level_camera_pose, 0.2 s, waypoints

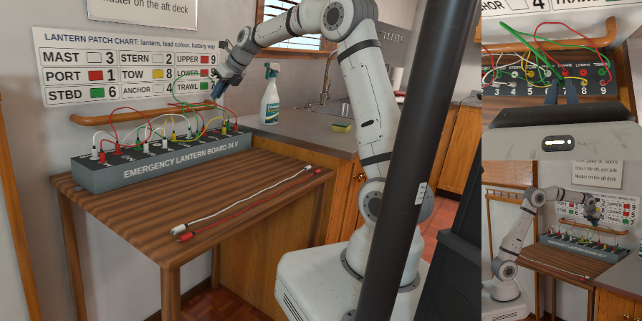R -76 162 1137, -48 82 33, 60 3 80, 13. Base. Camera 392, 2 33 94, 100 -6 0
R481540534452582533560503580013 B500500500

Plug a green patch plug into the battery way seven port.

R483554535448577536558500582006
